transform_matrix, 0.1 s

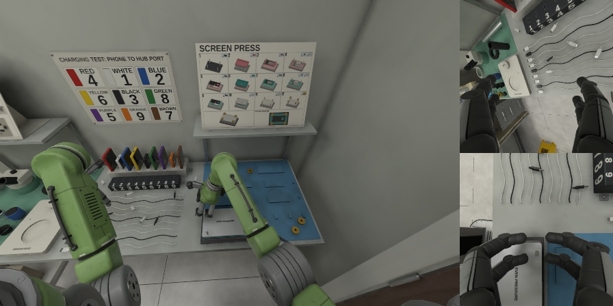R 469 130 95, -4 38 -93, 99 11 0, 26, tips 18 -21 131, 18 21 130, -18 21 130, -18 -21 130. L 417 505 223, 19 47 -86, -26 -82 -50, 126, tips 18 74 147, 18 -74 146, -18 -74 146, -18 74 147. Base. Camera 116 5 715, 74 3 -68, 4 -100 0
right matrix: -0.105 0.994 -0.043 0.469 0.919 0.113 0.377 0.130 0.379 0.000 -0.925 0.095; gripper: 0.026; thumb: 0.018 -0.021 0.131; index: 0.018 0.021 0.130; middle: -0.018 0.021 0.130; ring: -0.018 -0.021 0.130
left matrix: 0.947 -0.257 0.193 0.417 -0.320 -0.824 0.467 0.505 0.039 -0.504 -0.863 0.223; gripper: 0.126; thumb: 0.018 0.074 0.147; index: 0.018 -0.074 0.146; middle: -0.018 -0.074 0.146; ring: -0.018 0.074 0.147
base: 0.000 0.000 0.000

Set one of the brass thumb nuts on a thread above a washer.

right matrix: -0.105 0.993 -0.045 0.469 0.919 0.114 0.377 0.130 0.379 -0.002 -0.925 0.100; thumb: 0.018 -0.020 0.131
left matrix: 0.947 -0.257 0.194 0.417 -0.320 -0.824 0.468 0.505 0.040 -0.505 -0.862 0.223; middle: -0.018 -0.074 0.147
